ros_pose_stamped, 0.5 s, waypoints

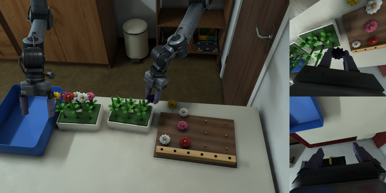R 450 -219 1041, 57 0 -82, 0 100 0, 94. L 255 196 938, 29 -18 -94, 54 84 0, 38. Base. Camera 964 294 1787, -64 -12 -76, -12 99 -5
right_pose: {position: {x: 0.4498, y: -0.2192, z: 1.0414}, orientation: {x: -0.002, y: 0.954, z: -0.001, w: 0.300}}
right_gripper: {position: 0.0940}
left_pose: {position: {x: 0.2554, y: 0.1956, z: 0.9378}, orientation: {x: 0.277, y: 0.946, z: -0.046, w: 0.165}}
left_gripper: {position: 0.0383}
base: {forward: 0.0000, left: 0.0000, turn_left: 0.000}

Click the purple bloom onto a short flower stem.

right_pose: {position: {x: 0.4499, y: -0.2194, z: 1.0415}, orientation: {x: -0.002, y: 0.954, z: -0.001, w: 0.300}}
left_pose: {position: {x: 0.2303, y: 0.0893, z: 0.9633}, orientation: {x: 0.280, y: 0.944, z: -0.048, w: 0.169}}
left_gripper: {position: 0.0350}
